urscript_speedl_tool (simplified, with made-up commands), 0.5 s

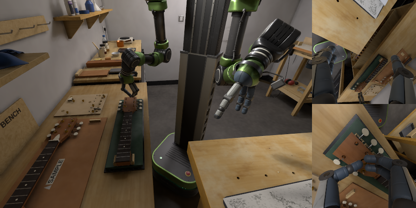R -157 471 789, 15 98 -9, 82 -17 -54, 2, tips 0 -11 129, 12 8 131, -12 9 131. L 226 283 378, -24 96 -17, -78 -29 -56, 126, tips 0 75 145, 12 -74 147, -12 -74 147. Base. Camera 557, -1 56 83, 100 2 0

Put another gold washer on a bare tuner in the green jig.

right: speedl(in_tool([0.003, 0.005, 0.025, 0.00, 0.00, -0.01]), a=5)
right: rq_move(255)
right: set_thumb([0.000, 0.000, 0.000])
right: set_index([0.000, 0.000, 0.000])
right: set_middle([0.000, 0.000, 0.000])
left: speedl(in_tool([0.000, 0.000, 0.000, 0.00, 0.00, 0.00]), a=5)
left: rq_move(0)
left: set_thumb([0.000, 0.000, 0.000])
left: set_index([0.000, 0.000, 0.000])
left: set_middle([0.000, 0.000, 0.000])
set_base([0.000, 0.000, 0.000])
